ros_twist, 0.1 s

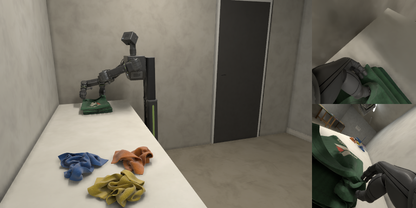R 557 -167 896, 4 38 -92, 9 92 38, 29, tips 12 19 104, 18 61 105, 3 61 105, -11 61 102, -24 63 92. L 355 -174 888, -4 51 -86, -6 86 51, 29, tips 12 -18 104, 18 -60 105, 3 -60 105, -11 -61 103, -23 -62 92. Base. Camera 459 2171 1372, -27 -93 -24, -96 28 -2

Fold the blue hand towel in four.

right_twist: {linear: {x: 0.000, y: 0.000, z: 0.000}, angular: {x: 0.00, y: 0.00, z: 0.00}}
right_gripper: {position: 0.035}
right_thumb: {thumb_x: 0.000, thumb_y: 0.000, thumb_z: 0.000}
right_index: {index_x: 0.000, index_y: 0.000, index_z: 0.000}
right_middle: {middle_x: 0.000, middle_y: 0.000, middle_z: 0.000}
right_ring: {ring_x: 0.000, ring_y: 0.000, ring_z: 0.000}
right_little: {little_x: 0.000, little_y: 0.000, little_z: 0.000}
left_twist: {linear: {x: 0.004, y: -0.001, z: -0.001}, angular: {x: 0.00, y: 0.00, z: 0.00}}
left_gripper: {position: 0.035}
left_thumb: {thumb_x: 0.000, thumb_y: 0.000, thumb_z: 0.000}
left_index: {index_x: 0.000, index_y: 0.000, index_z: 0.000}
left_middle: {middle_x: 0.000, middle_y: 0.000, middle_z: 0.000}
left_ring: {ring_x: 0.000, ring_y: 0.000, ring_z: 0.000}
left_little: {little_x: 0.000, little_y: 0.000, little_z: 0.000}
cmd_vel: {linear: {x: 0.000, y: 0.000}, angular: {z: 0.00}}
